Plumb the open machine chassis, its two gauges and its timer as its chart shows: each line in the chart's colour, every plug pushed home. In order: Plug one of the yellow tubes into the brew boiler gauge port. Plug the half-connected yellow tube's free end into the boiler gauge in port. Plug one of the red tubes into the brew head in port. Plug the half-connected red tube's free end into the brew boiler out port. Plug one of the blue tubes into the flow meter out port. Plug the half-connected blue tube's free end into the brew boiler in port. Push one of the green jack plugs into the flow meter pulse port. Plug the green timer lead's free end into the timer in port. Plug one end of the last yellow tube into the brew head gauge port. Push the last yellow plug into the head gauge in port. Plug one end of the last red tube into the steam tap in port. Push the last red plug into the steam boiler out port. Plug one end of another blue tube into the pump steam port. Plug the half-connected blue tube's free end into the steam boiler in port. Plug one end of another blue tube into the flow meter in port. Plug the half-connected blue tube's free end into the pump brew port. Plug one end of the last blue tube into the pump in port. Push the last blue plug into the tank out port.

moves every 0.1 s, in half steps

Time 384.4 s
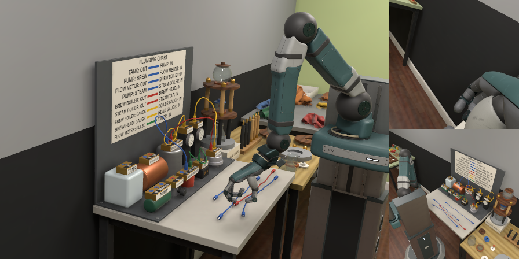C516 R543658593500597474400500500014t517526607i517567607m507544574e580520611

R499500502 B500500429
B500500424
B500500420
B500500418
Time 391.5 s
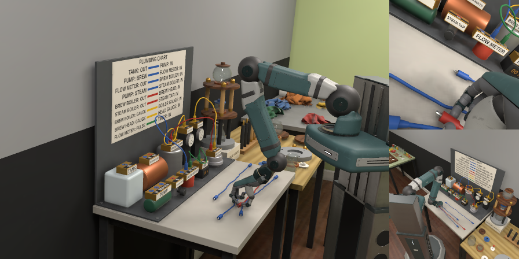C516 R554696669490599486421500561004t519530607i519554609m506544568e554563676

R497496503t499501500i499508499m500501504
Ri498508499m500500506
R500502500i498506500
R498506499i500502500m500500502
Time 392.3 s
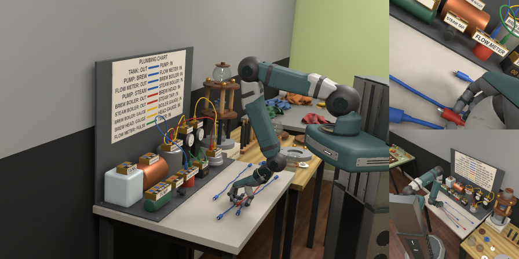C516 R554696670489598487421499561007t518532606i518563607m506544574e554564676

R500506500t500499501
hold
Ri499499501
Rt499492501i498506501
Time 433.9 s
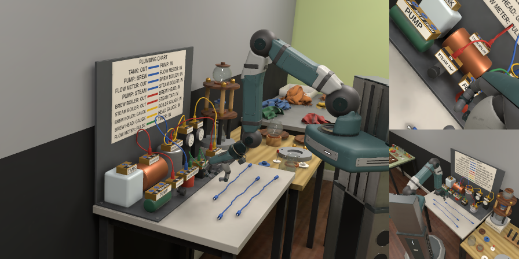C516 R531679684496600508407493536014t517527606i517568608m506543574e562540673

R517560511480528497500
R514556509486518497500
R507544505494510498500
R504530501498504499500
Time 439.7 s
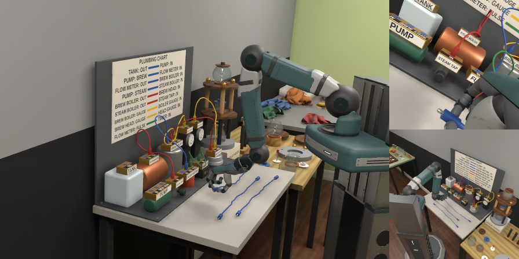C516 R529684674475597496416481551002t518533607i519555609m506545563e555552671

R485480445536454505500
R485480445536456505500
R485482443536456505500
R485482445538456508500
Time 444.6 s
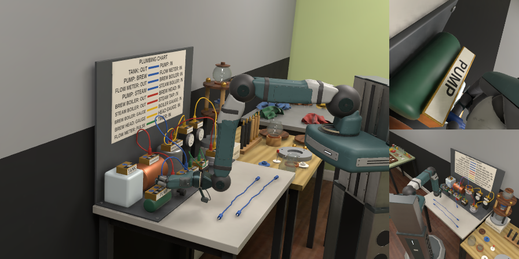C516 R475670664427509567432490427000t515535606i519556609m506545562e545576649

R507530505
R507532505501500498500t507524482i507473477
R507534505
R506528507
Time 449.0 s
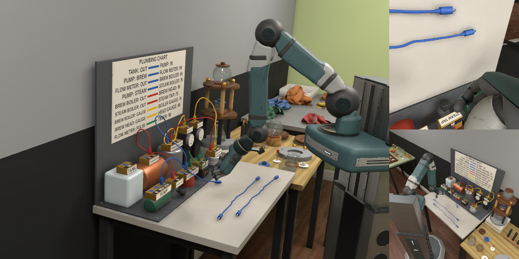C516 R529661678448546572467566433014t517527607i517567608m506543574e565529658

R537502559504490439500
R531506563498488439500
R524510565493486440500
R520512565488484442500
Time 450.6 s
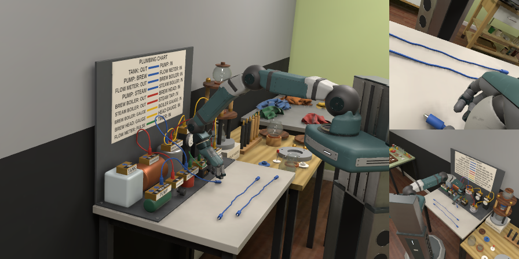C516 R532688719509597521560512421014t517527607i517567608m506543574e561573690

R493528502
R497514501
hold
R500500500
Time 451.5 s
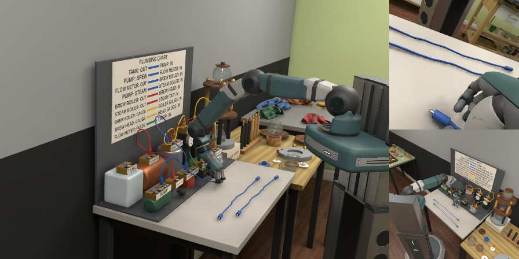C516 R533692720508597521559512420014t517527607i517567608m506543574e561577691

R510518508
R505518504500502500500
R502516501
R500510500
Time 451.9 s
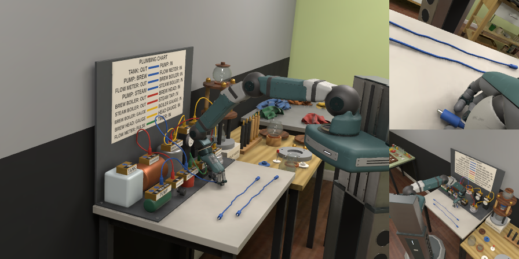C516 R535696721508597521558512420014t517527607i517567608m506543574e562580692

hold
hold
hold
Rt500503500i500495500
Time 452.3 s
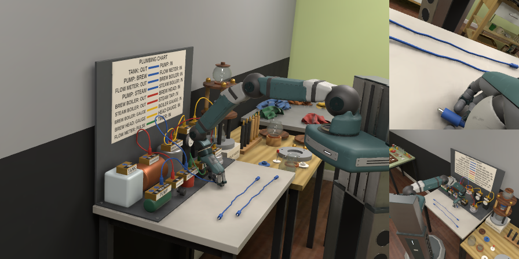C516 R535696721508597521558512420014t517527607i517567608m506543574e562581692

hold
Ri501495500
Rt501503500i501495500
Ri501495500
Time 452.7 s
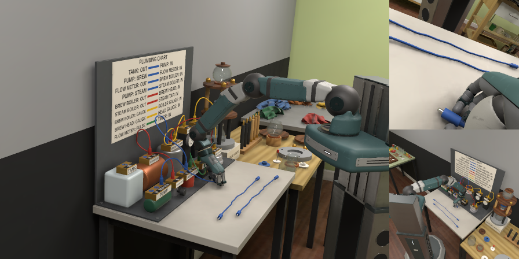C516 R535696721508597521558512420008t517530607i518562608m506543574e562581692

Rt500503500i500495500
Rt500503500i500495500
Rt500499499i500499499
Rt500501498i500498498m500500499
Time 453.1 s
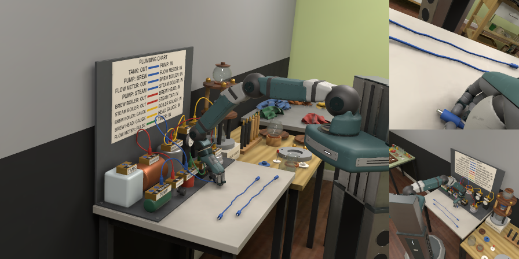C516 R535696721508597521558512420004t518532607i518558609m506543574e562581692

Rt500504497i501496497m500500497
hold
Rt501505498i501494498m500500497
Rm500500497
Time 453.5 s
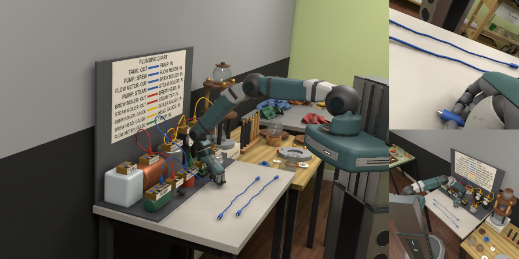C516 R535696721508597521558512420002t518534606i519558608m506543571e562581692

Rm500500497
Ri501494497m500500497
hold
R503494497t500509496i502489494m500500497
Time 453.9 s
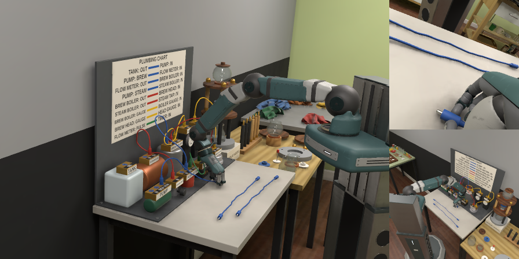C516 R535696721508597521558512420002t518534606i518557608m506543567e562581692

R508482490t501516491i504483489m500501498
R513472483502498501500t502519489i505481487m500501498
R518468475t502520488i504480486m500501498
R526470461505500504500m500501498
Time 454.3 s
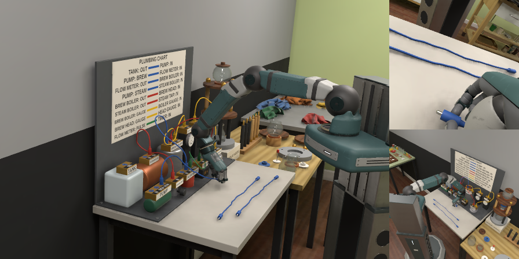C516 R537691718507597522559513420001t518534606i519556608m506544564e562572691

R536472445509502505500
R542472430514502509500i504480486
R541468421518504513500
R535464415524508520500
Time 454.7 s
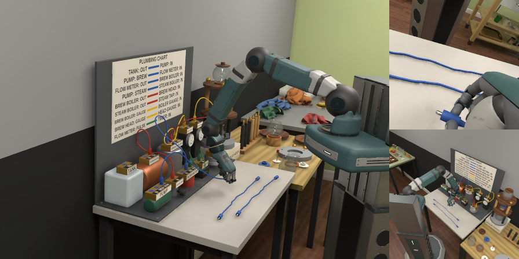C516 R544685705501595531556525421002t518534606i519556608m506545563e562553685

R529458408528512528500
R515456409530516535500
R498456422527520540500
R481458437523522545500
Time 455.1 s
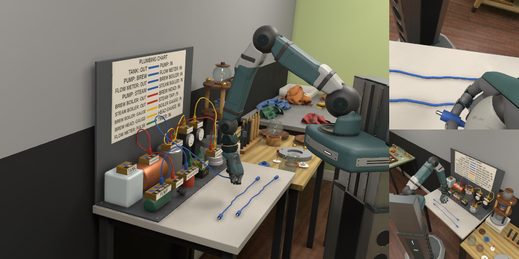C516 R546676687484584552538553424002t518534606i519556608m506545563e565533669

R471460448518524548500
R463462452513526550500
R458464454507526550500
R454464459502526550500
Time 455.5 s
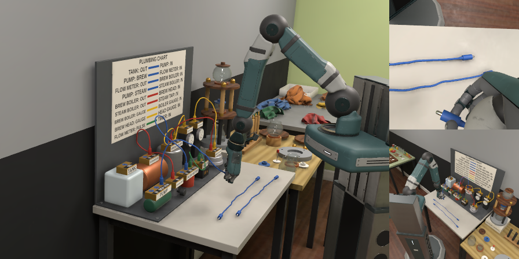C516 R538668678468570564502568427002t518534606i519556608m506545563e569524659

R452464464498526551500
R450464468495526552500
R448464474491524552500
R447466482487524551500
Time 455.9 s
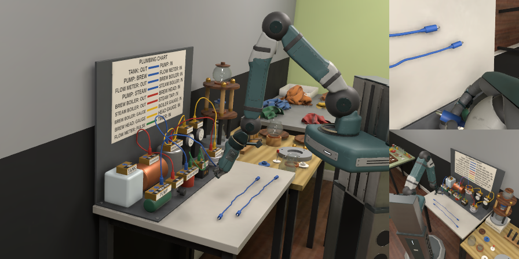C516 R528659672457558569465560428002t518534606i519556608m506545563e569522654

R446466490485524550500
R443466498483524549500
R441466503481524550500
R436468510480522548500
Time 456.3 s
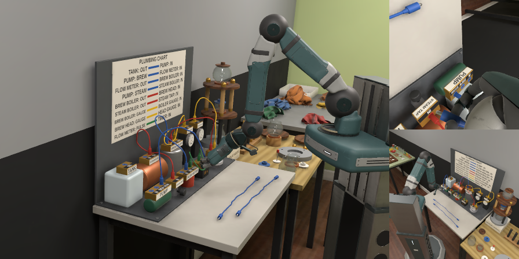C516 R516652671451551571435533431002t518534606i519556608m506545563e567525653

R432470517481518544500
R431476523485514535500
R438484523489510524500
R451490522494508515500
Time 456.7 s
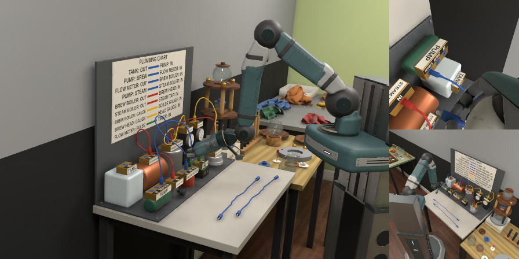C516 R502647676447546571422508437002t518534606i519556608m506545563e563530655

R466494515496504509500
R482498508
R492500503
Rt503520489i504480485
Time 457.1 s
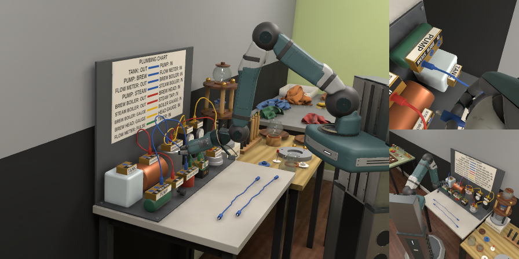C516 R497646678447545572421503439002t518534606i519556608m506545563e562531656

hold
hold
R487500506500500500500
R473500513500502500500
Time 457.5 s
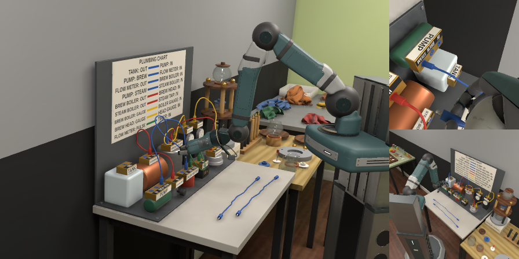C516 R496646679447545572421503439002t518534606i519556608m506545563e562531656

R452500525
R437500531500504500500
R426500536
R423502539500504500500
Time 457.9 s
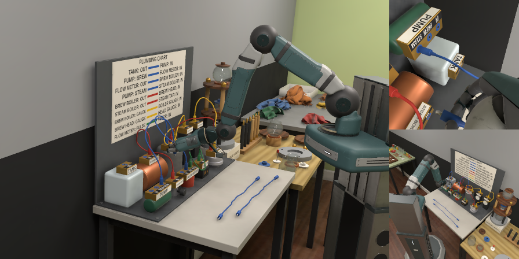C516 R484646685448545573420503441002t518534606i519556608m506545563e560535658

R423502539
R426502538500504500500
R429504535
R435506531500502500500
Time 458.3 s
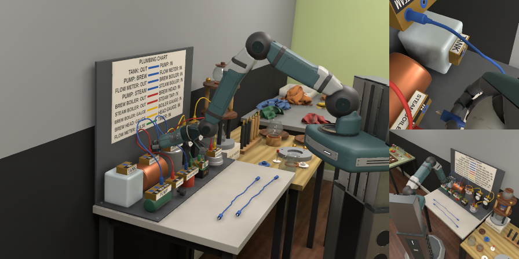C516 R469647693450545574418504443002t518534606i519556608m506545563e557541661

R447508527500502500500
R458508520
R468510516
R475514510
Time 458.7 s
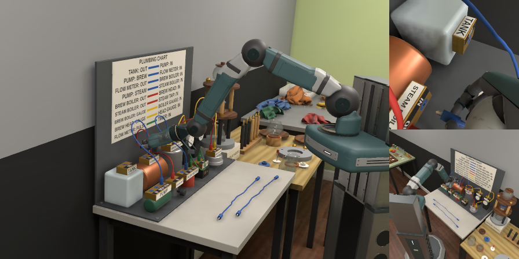C516 R459649698451545575417504444002t517534606i519556608m506545563e555547663

R480516507
R485514505499500502500
R492508503
hold
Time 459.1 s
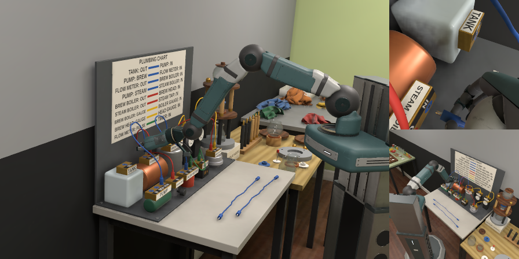C516 R456652700451545575417503444002t517534606i519556608m506545563e553551664

R500500500500500500500
hold
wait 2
R501502498501500503500t505525484i506476480
R501506498500500506500t505526482i506475478
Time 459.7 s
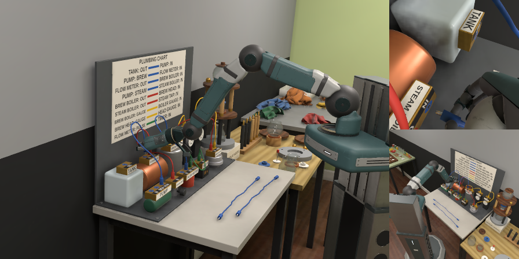C516 R456652700451544575417503444001t518534606i519556608m506545563e553552664

R501510498501500509500
R500510500502500511500
R500506500503500510500
R503506499502500507500
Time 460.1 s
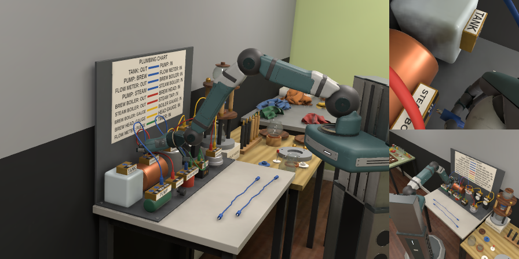C516 R456654700448540576417498444001t519535606i519556608m506545563e552555664

hold
hold
hold
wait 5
R498504499
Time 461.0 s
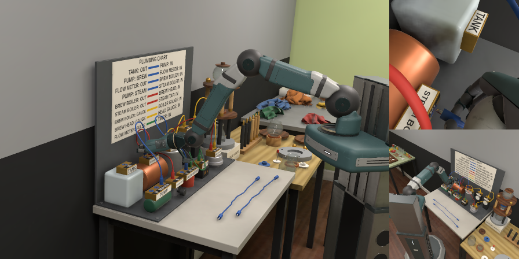C516 R457654699448539576417497444001t519535606i519556608m506545563e552556664

R498508499499500502500
R498510499
R500510500499500504500
R500514500
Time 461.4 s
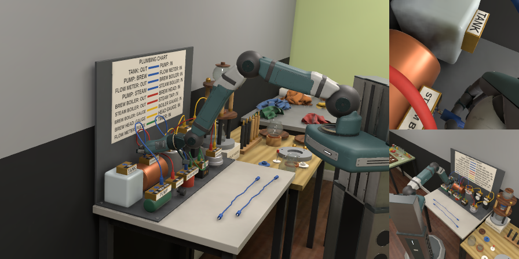C516 R456655699447538576417495445001t518535606i519556608m506545563e551557664

R500518500
R500520500
R502524501
R504528500
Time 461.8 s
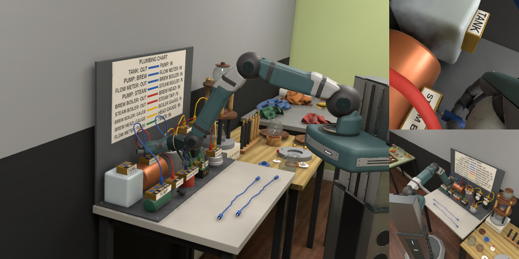C516 R456655699447538576417494445001t516535606i519556608m506545563e551558664

R506534500t505526481i506475479
R507538503
R507540503
hold
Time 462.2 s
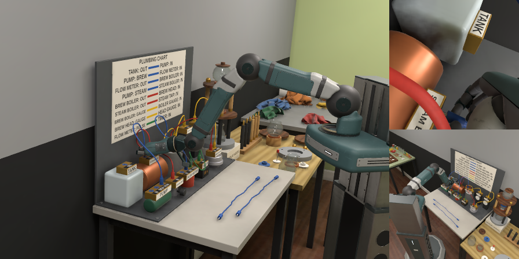C516 R456656699447537576417493445000t512537605i518557608m506545563e551560664

R507534503
hold
R509532504501500496500
hold
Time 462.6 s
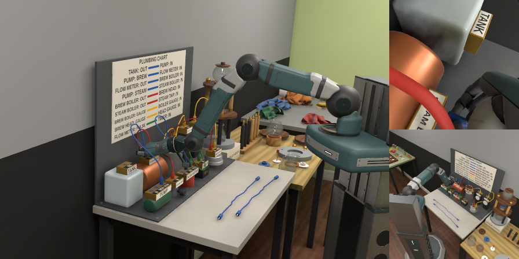C516 R456657699447537576417493445000t511537604i518558608m506545563e551560664

hold
R507532503500500496500
R507530503
R506524500
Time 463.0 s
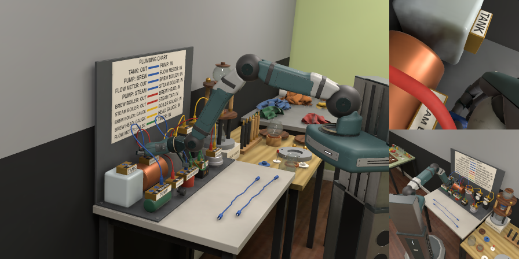C516 R456657700447538576417493445000t511537605i519557608m506545563e551560664

R504514500
R503500499
R501494498
R499490497
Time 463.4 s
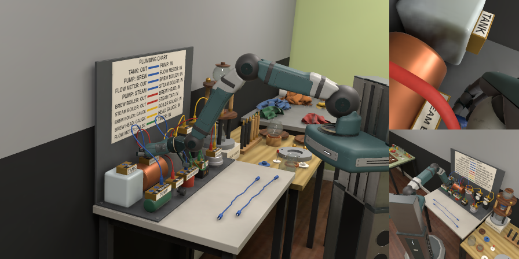C516 R456658700447539576417494445000t513537605i519557608m506545563e551559664

R499486497
R499488497
hold
R500500500
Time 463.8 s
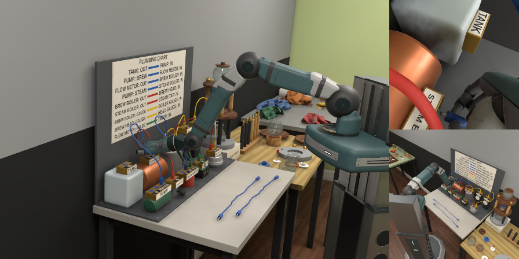C516 R456656699447538576417494445000t513537605i519557608m506545563e551558664

hold
hold
R502500501500500504500
R501500503502500507500
